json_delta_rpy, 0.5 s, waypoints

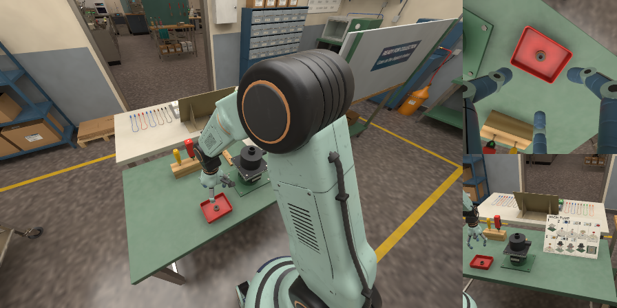R 409 145 190, 1 0 -100, -20 98 0, 79, tips 0 -48 146, 41 24 147, -41 24 147. Base. Camera 45 185 790, 66 -22 -72, -31 -95 0

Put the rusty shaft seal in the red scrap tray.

{"done": true}
